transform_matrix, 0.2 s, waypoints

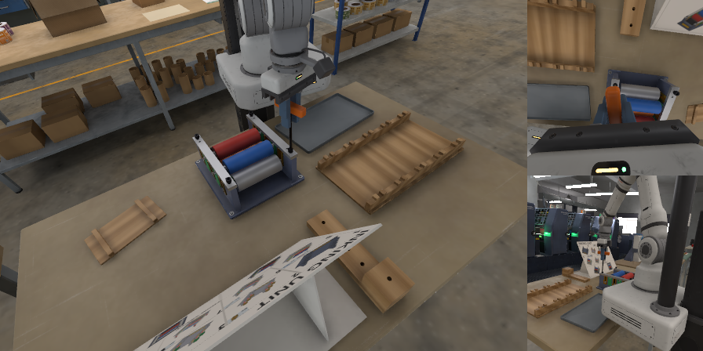R 442 -77 202, 0 0 -100, 40 -92 0, 17. Base. Camera 893 -272 552, -66 17 -73, 35 93 -9
matrix: 0.918 0.396 -0.004 0.442 0.396 -0.918 -0.003 -0.077 -0.004 0.001 -1.000 0.202; gripper: 0.017
base: 0.000 0.000 0.000

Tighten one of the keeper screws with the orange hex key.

matrix: 0.632 0.775 -0.013 0.442 0.775 -0.632 0.001 -0.077 -0.008 -0.011 -1.000 0.202; gripper: 0.000
